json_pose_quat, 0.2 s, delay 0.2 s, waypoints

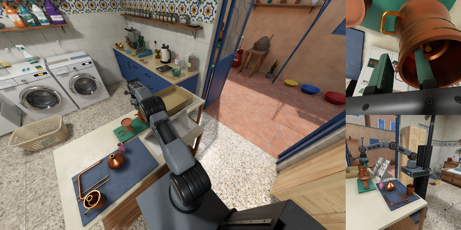R 678 -76 1027, -1 0 -100, 57 -82 0, 34. Base. Camera 4 118 1613, 55 -42 -72, -61 -80 0
{"arm": {"position": [0.678, -0.076, 1.027], "rotation": [0.001, -0.955, -0.297, 0.005], "gripper": 0.034}, "base": [0.000, 0.000, 0.000]}

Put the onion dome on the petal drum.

{"arm": {"position": [0.665, -0.061, 1.070], "rotation": [0.002, -0.955, -0.298, 0.006], "gripper": 0.046}}
